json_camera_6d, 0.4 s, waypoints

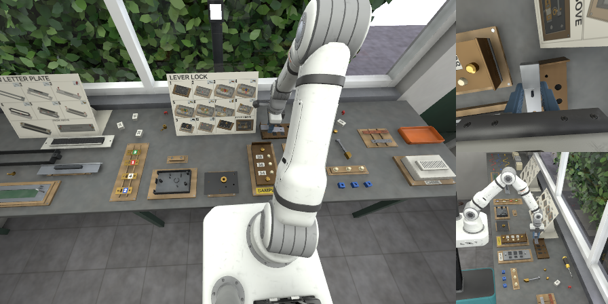R 206 -120 866, 1 53 85, 4 -85 53, 29. Base. Camera 742, 0 -54 -84
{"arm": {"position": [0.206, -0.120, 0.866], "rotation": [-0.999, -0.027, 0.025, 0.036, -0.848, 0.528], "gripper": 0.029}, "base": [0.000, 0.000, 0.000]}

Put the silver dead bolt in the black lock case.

{"arm": {"position": [0.076, -0.055, 0.824], "rotation": [-1.000, -0.019, 0.005, 0.019, -0.845, 0.534], "gripper": 0.000}, "base": [0.000, 0.000, 0.000]}
